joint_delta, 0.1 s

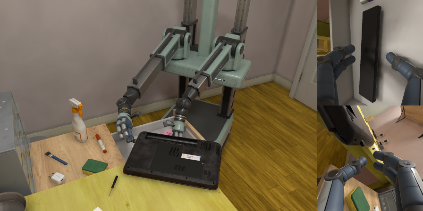R joints -3 79 263 105 -34 -81, 918 2 256, 81 58 -2, 28 -37 89, 11, tips 0 -15 146, 12 14 146, -12 14 146. L joints -11 68 73 -31 -29 69, 671 110 39, 70 12 -70, -55 -54 -64, 58, tips 0 39 144, 12 -36 147, -12 -36 147. Torso joints 373. Camera 1652 529 1000, -74 -38 -55, -46 89 1

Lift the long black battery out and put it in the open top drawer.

R494500501503506497501t500500500i500501500m500501500 L491526482514475475515t500514501i500500500m500499500
